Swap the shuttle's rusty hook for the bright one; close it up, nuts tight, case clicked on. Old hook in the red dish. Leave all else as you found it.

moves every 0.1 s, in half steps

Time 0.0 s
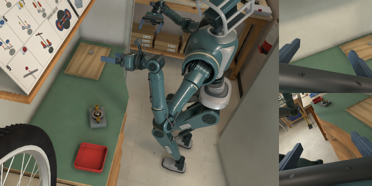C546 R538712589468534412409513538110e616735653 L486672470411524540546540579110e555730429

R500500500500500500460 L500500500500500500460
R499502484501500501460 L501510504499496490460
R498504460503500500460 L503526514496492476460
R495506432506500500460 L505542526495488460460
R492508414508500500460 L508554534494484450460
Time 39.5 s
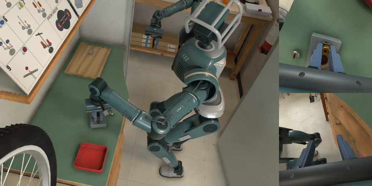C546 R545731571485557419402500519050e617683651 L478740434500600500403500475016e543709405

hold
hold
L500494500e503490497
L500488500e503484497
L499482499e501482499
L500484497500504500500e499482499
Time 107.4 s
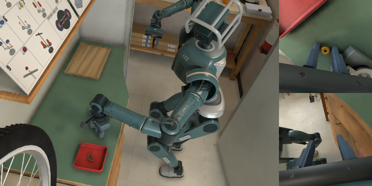C546 R545731571485557419402500519050e617683651 L481751420500600500443500582024e552704398

hold
hold
hold
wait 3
L500490500
L500480503500494500500
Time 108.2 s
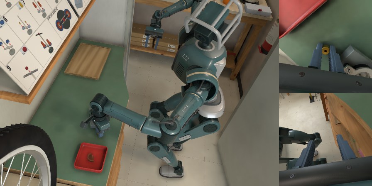C546 R545731571485557419402500519050e617683651 L481750420500600500443500582016e552704398

L497474508501468501500
L495474515500438500500
L495474518500422500500
L495476521499418501500
L497476520499418501500
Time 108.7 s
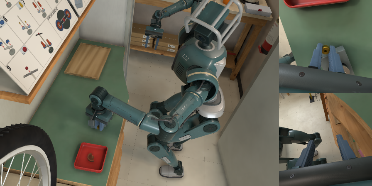C546 R545731571485557419402500519050e617683651 L480743425500600500407500537016e550702400

L495476521500418500500
L495476521500418500500e491486508
L495478521500418500500
L495478521499418501500
L494484523500420500500
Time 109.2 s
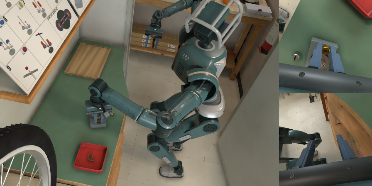C546 R545731571485557419402500519050e617683651 L479737430500600500406500466016e547700402

L494490523500432500500
L497496520500444500500
L498506513500466500500
L500512506
L500510500
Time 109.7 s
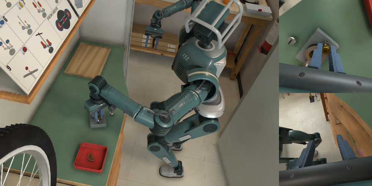C546 R545731571485557419402500519050e617683651 L478738434500600500423500437016e545700404

L499504499500500500500
L500500500
hold
hold
L500504500
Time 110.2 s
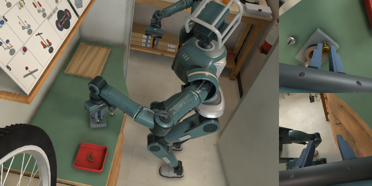C546 R545731571485557419402500519050e617683651 L478738434500600500423500436016e545700404

L500508503
L500510503
L500510503
L500508500
hold
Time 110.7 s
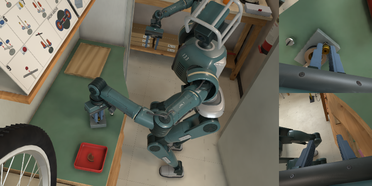C546 R545731571485557419402500519050e617683651 L478741434501600500423500437016e545701404

L500500500
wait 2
L500504500
L500508500500506500500
L500508500500542500500
L500504500500584500500
L500504500501606499500
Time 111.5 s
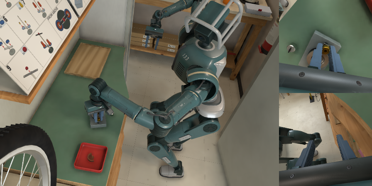C546 R545731571485557419402500519050e617683651 L478741434500600500408500461016e545701404

L500504500501610499500
L500504500501610499500
L500504500501612499500e500496500
L500504500501610499500
L500504500501610499500
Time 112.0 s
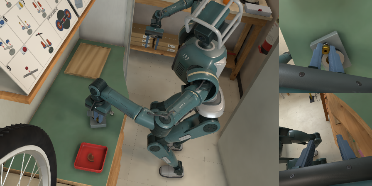C546 R545731571485557419402500519050e617683651 L478741434500600500417500555016e545701404

L500504500500610497500
L500504500500610497500
L500504500500610497500
L500504500501610499500
L500504500501612499500
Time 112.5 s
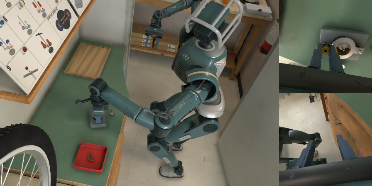C546 R545731571485557419402500519050e617683651 L479741434500600500499500600016e545702404

L499504501500610497500
L499504501500610497500e501494501
L499504501501610499500
L499504501501612499500
L499504501501610499500
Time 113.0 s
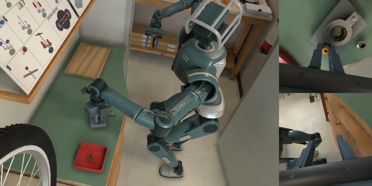C546 R545731571485557419402500519050e617684650 L479741434500600500583500556016e545701404

L499504501501612499500
L499502501501612499500
L501504501501612499500
L501504501500610497500
L501502501500610497500
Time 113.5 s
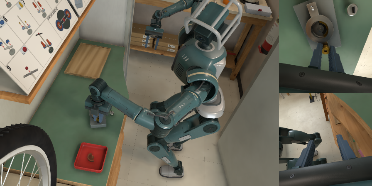C546 R545731571485557419402500519050e617684650 L478741434499600500596501471016e545702404

L501502501500610497500e500498500
L501502501500610497500
L501502501500612497500
L501502501500612497500
L501502501500602497500
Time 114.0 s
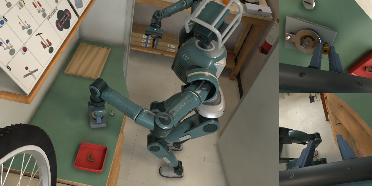C546 R545731571485557419402500519050e617683651 L478741434499600500530500404016e545702404

L501502501500566497500
L501502501500528497500
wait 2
L500502500499500499510
L500502500499500499508
hold
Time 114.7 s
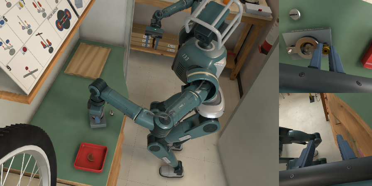C546 R545731571485557419402500519050e617683651 L478742434500600500490500401016e545702404

hold
hold
hold
L500500500500492500500
L500498500500456500500
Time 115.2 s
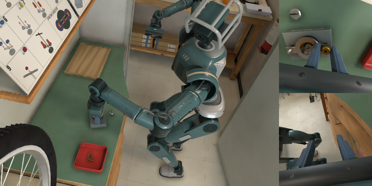C546 R545731571485557419402500519050e617683651 L478742434500600500495500400024e545702404

L500498500500416500500e504492499
L500498500500394500500
L500498500499390501500
L500500500499390501500
L500500500499390501500
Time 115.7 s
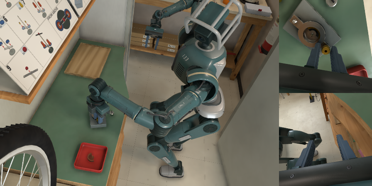C546 R545731571485557419402500519050e617683650 L478741434500600500570500429024e545701404

L500500500501388501500
L500500500501390501500
L500502500499388501500
L500500500499390501500
L501500501499390501500e500492500
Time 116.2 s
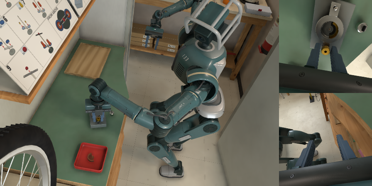C546 R545731571485557419402500519050e617683650 L478742434500600500596500529024e545702404

L500500500500390500500
L500498500500392500500
L500500500499390501500
L500500500499390501500
L500500500499388501500
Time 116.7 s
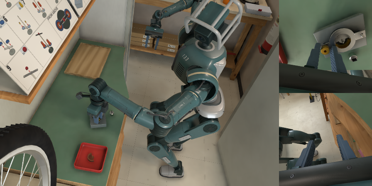C546 R545731571485557419402500519050e617683651 L478741434500600500529500596024e545701404

L500500500499388501500
L500500500499390501500
L500500500500390503500
L500500500500390503500e501492499
L500500500500390500500
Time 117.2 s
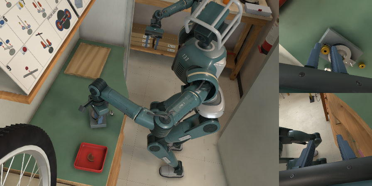C546 R545731571485557419402500519050e617683651 L478741434500600500437500578024e545701404

L500500500500390500500
L500502500500390500500
L500500500499390501500
L500500500499388501500
L500500500499388501500
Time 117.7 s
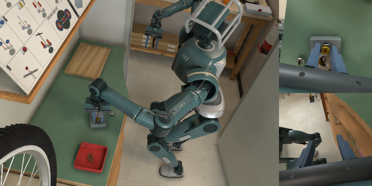C546 R545731571485557419402500519050e617683651 L478741434500600500400500500024e545701404

L500500500500390500500
L500500500500398500500
L500500500500432500500
hold
hold
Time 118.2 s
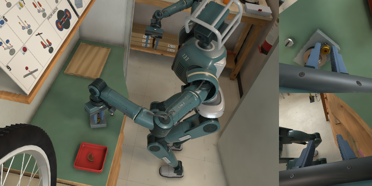C546 R545731571485557419402500519050e617683651 L478741434500600500423500436024e545702404

L500500500500500500476
hold
hold
hold
L500500500500508500500
